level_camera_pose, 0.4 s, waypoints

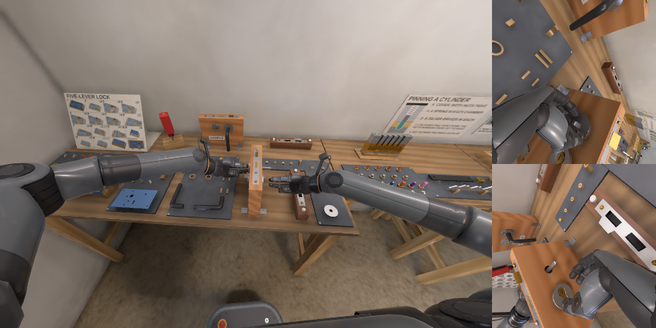R 107 492 397, -100 -2 5, 0 89 47, 38, tips 17 19 124, 26 74 124, 6 74 124, -13 40 66. L -4 489 468, 100 1 -3, -1 -87 -50, 26, tips 16 -27 123, 26 -70 125, 6 -67 123, -13 -42 59. Base. Camera 611, 0 71 70, 100 0 0
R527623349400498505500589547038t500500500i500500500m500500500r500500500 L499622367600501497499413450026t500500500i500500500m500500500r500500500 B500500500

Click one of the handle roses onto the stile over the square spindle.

R526623349400498505500589547039 L490622368600501498500414450038t501508500i500496499m500494502r500501508 B500500499
